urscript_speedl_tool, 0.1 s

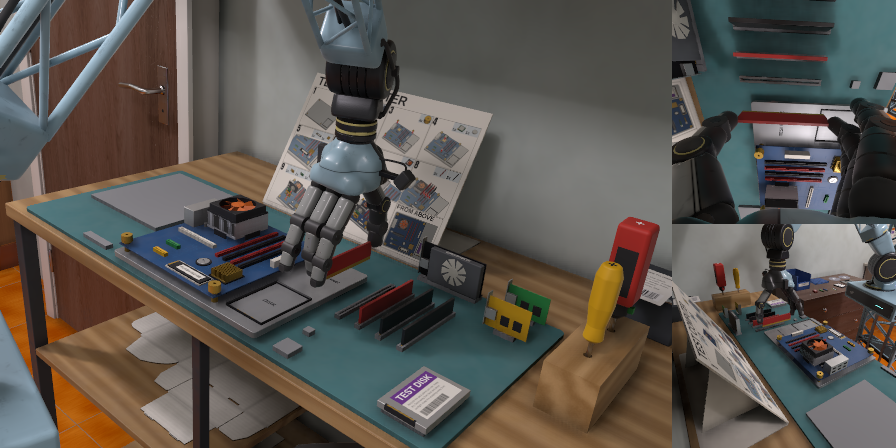R 47 425 912, 0 100 1, -66 1 -75, 124, tips 0 -76 176, 30 95 176, 0 71 178, -30 97 176. Base. Camera 514, 3 39 92, 100 -8 0

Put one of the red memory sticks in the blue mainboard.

speedl(in_tool([-0.235, 0.046, -0.043, 0.00, 0.00, 0.00]), a=5)
rq_move(72)
set_thumb([0.000, 0.000, 0.000])
set_index([0.000, 0.000, 0.000])
set_middle([0.000, 0.000, 0.000])
set_ring([0.000, 0.000, 0.000])
set_base([0.000, 0.000, 0.00])
